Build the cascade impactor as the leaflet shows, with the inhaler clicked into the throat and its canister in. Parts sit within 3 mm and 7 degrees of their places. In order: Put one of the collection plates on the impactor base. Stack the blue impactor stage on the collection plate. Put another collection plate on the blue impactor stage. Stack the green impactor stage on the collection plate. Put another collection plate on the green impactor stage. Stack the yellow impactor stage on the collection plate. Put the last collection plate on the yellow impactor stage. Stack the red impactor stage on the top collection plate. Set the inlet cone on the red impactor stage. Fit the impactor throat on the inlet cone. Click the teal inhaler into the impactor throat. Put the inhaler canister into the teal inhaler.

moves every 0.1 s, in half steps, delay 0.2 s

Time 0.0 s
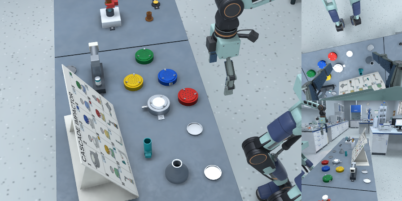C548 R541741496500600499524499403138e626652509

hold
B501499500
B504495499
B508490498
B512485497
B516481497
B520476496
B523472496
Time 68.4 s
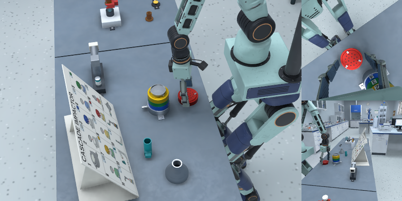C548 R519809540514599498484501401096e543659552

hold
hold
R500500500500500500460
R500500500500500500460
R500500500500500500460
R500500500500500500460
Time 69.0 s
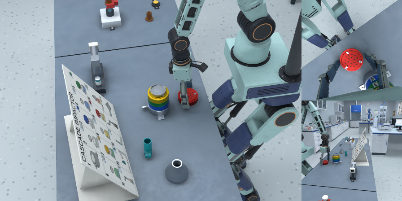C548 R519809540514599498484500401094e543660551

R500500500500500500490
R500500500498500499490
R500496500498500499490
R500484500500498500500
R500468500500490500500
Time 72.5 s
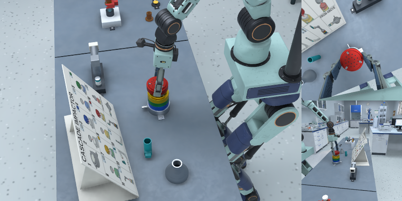C548 R491781529486599500501500600078e560654556

hold
R502508501
R504518500
R504522500500498500500
R502520501
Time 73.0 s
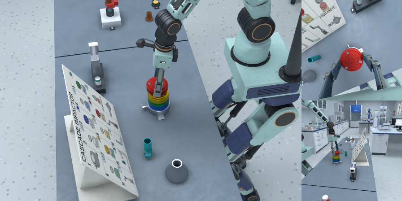C548 R491782529486599500501500600078e559654556

R500518500
R500514500
R500508500
hold
hold
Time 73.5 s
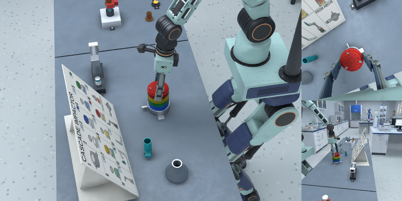C548 R491787529486599500500500600078e555655555

R500504500503500499515
hold
hold
hold
hold
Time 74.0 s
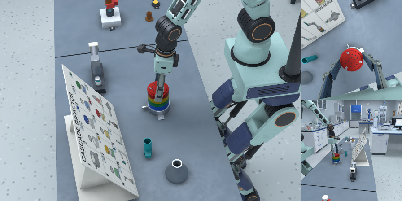C548 R491788529486599500500500600087e555655555

hold
R500490500
R500476500
R503458488500504500500
R506442466500510500500
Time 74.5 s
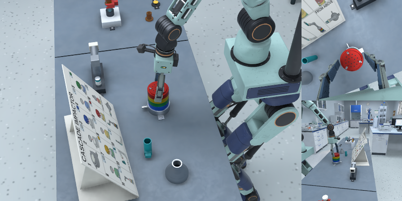C548 R491786529486599500500500600093e555655555

R512446440499520497500
R516468417499534497500
R519494409499544495500
R518506411499550495500
R518510413497552494500
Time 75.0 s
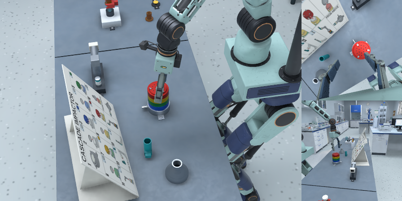C548 R494775514488599503520500598093e561654554

R518512413496552495500
R517512415496552495500
R517512415496552495500
R515512414495550497500
R517512415495550497500
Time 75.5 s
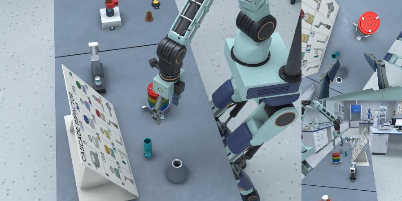C548 R499778490495600505564499577093e551658542

R519512412493552496500e489524447
R518514411494550499500
R520522407494542499500
R519532404496532500500
R514540425497518501500
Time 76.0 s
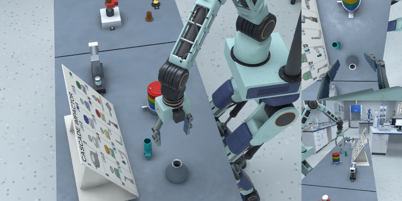C548 R503781466500600502592499540093e546665528

R509544457497506501500
R502538485
R500526496497500501500
R500512500
R499506502
